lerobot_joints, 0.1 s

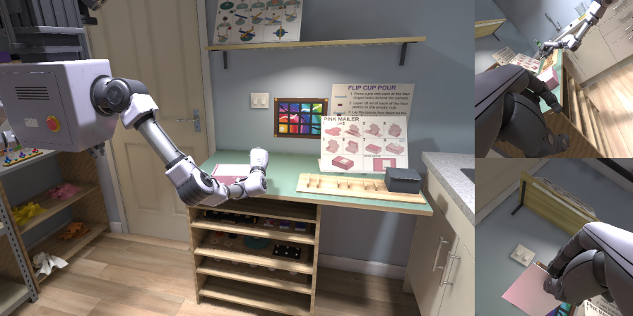R joints -12 38 77 16 46 25, 497 -502 983, 94 17 -29, 29 5 96, 0, tips 15 42 123, 21 53 125, 5 52 125, -12 43 56, -28 40 51. L joints -21 58 123 -76 56 112, 290 196 1014, 7 -34 -94, -20 92 -35, 17, tips 15 -24 124, 22 -68 125, 5 -44 74, -11 -40 66, -27 -38 60. Torso joints 741. Base. Camera -700 -824 1448, 88 31 -36, 31 -95 -4
{"right_j1.pos": -12.0, "right_j2.pos": 38.4, "right_j3.pos": 77.0, "right_j4.pos": 15.9, "right_j5.pos": 46.0, "right_j6.pos": 24.8, "right_grip.pos": 0, "right_thumb_x.pos": 15.2, "right_thumb_y.pos": 41.9, "right_thumb_z.pos": 123.3, "right_index_x.pos": 20.9, "right_index_y.pos": 52.5, "right_index_z.pos": 125.3, "right_middle_x.pos": 5.0, "right_middle_y.pos": 52.2, "right_middle_z.pos": 124.9, "right_ring_x.pos": -11.8, "right_ring_y.pos": 43.2, "right_ring_z.pos": 55.7, "right_little_x.pos": -27.7, "right_little_y.pos": 40.0, "right_little_z.pos": 50.7, "left_j1.pos": -21.4, "left_j2.pos": 58.4, "left_j3.pos": 122.6, "left_j4.pos": -76.0, "left_j5.pos": 56.1, "left_j6.pos": 111.8, "left_grip.pos": 17, "left_thumb_x.pos": 14.7, "left_thumb_y.pos": -24.4, "left_thumb_z.pos": 124.4, "left_index_x.pos": 22.4, "left_index_y.pos": -68.5, "left_index_z.pos": 125.4, "left_middle_x.pos": 5.0, "left_middle_y.pos": -43.6, "left_middle_z.pos": 74.3, "left_ring_x.pos": -11.3, "left_ring_y.pos": -40.1, "left_ring_z.pos": 66.3, "left_little_x.pos": -27.1, "left_little_y.pos": -37.9, "left_little_z.pos": 59.7, "t1.pos": 740.9, "forward.pos": 0.0, "left.pos": 0.0, "turn_left.pos": 0.0}

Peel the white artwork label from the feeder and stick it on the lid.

{"right_j1.pos": -12.0, "right_j2.pos": 38.7, "right_j3.pos": 76.9, "right_j4.pos": 15.9, "right_j5.pos": 46.1, "right_j6.pos": 24.9, "right_grip.pos": 0, "right_thumb_x.pos": 17.1, "right_thumb_y.pos": 55.1, "right_thumb_z.pos": 118.3, "right_index_x.pos": 19.9, "right_index_y.pos": 42.7, "right_index_z.pos": 121.3, "right_middle_x.pos": 5.0, "right_middle_y.pos": 45.3, "right_middle_z.pos": 120.8, "right_ring_x.pos": -11.7, "right_ring_y.pos": 43.2, "right_ring_z.pos": 55.6, "right_little_x.pos": -27.5, "right_little_y.pos": 40.0, "right_little_z.pos": 50.7, "left_j1.pos": -21.1, "left_j2.pos": 57.7, "left_j3.pos": 122.7, "left_j4.pos": -76.6, "left_j5.pos": 56.6, "left_j6.pos": 112.2, "left_grip.pos": 18, "left_thumb_x.pos": 14.9, "left_thumb_y.pos": -24.7, "left_thumb_z.pos": 124.7, "left_index_x.pos": 22.6, "left_index_y.pos": -68.5, "left_index_z.pos": 125.4, "left_middle_x.pos": 5.0, "left_middle_y.pos": -43.6, "left_middle_z.pos": 74.4, "left_ring_x.pos": -11.3, "left_ring_y.pos": -40.8, "left_ring_z.pos": 66.3, "left_little_x.pos": -27.1, "left_little_y.pos": -37.9, "left_little_z.pos": 59.8, "t1.pos": 740.9, "forward.pos": -9.4, "left.pos": 37.8, "turn_left.pos": 0.5}
